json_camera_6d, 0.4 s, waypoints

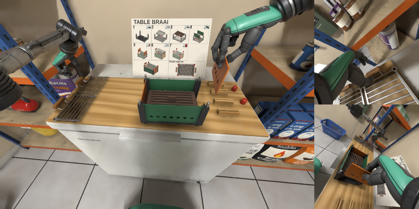R 187 -121 341, -12 66 74, -96 -26 8, 0, tips 15 40 123, 24 50 126, 6 51 125, -10 42 56, -22 42 51. L -422 -155 609, 5 70 71, 99 3 -10, 48, tips 15 -15 124, 24 -78 125, 7 -78 125, -10 -40 66, -21 -39 59. Base. Head 5 36. Camera 399, -2 -69 -72
{"right": {"position": [0.187, -0.121, 0.341], "rotation": [-0.243, 0.701, -0.670, -0.962, -0.262, 0.076], "gripper": 0.000, "thumb": [0.015, 0.040, 0.123], "index": [0.024, 0.050, 0.126], "middle": [0.006, 0.051, 0.125], "ring": [-0.010, 0.042, 0.056], "little": [-0.022, 0.042, 0.051]}, "left": {"position": [-0.422, -0.155, 0.609], "rotation": [0.094, -0.714, 0.694, 0.994, 0.030, -0.104], "gripper": 0.048, "thumb": [0.015, -0.015, 0.124], "index": [0.024, -0.078, 0.125], "middle": [0.007, -0.078, 0.125], "ring": [-0.010, -0.040, 0.066], "little": [-0.021, -0.039, 0.059]}, "base": [0.000, 0.000, 0.000], "head": [0.094, 0.625]}

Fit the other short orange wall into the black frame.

{"right": {"position": [0.162, -0.118, 0.349], "rotation": [-0.046, 0.725, -0.687, -0.991, -0.120, -0.061], "gripper": 0.000, "thumb": [0.025, 0.091, 0.081], "index": [0.013, 0.018, 0.106], "middle": [0.003, 0.025, 0.104], "ring": [-0.010, 0.042, 0.057], "little": [-0.021, 0.041, 0.052]}, "left": {"position": [-0.422, -0.155, 0.609], "rotation": [0.094, -0.714, 0.694, 0.994, 0.029, -0.104], "gripper": 0.048, "thumb": [0.015, -0.015, 0.124], "index": [0.024, -0.079, 0.125], "middle": [0.007, -0.078, 0.125], "ring": [-0.010, -0.040, 0.066], "little": [-0.021, -0.039, 0.059]}, "base": [0.000, 0.000, 0.000], "head": [0.095, 0.626]}
